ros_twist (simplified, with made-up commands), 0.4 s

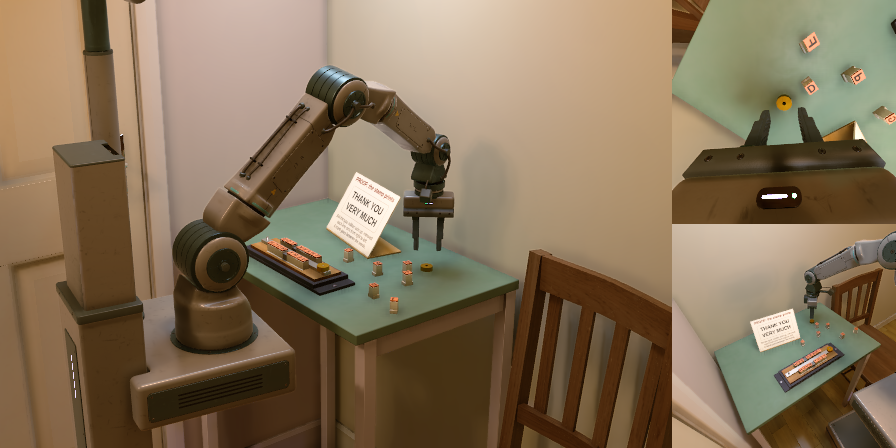R 625 136 61, 0 0 -100, -84 54 0, 40. Base. Camera -496 -1549 843, 44 83 -34, 88 -47 0

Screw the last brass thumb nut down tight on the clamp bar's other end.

twist: {linear: {x: -0.003, y: -0.002, z: -0.089}, angular: {x: -0.01, y: 0.01, z: 0.26}}
gripper: {position: 0.040}
cmd_vel: {linear: {x: 0.000, y: 0.000}, angular: {z: 0.000}}
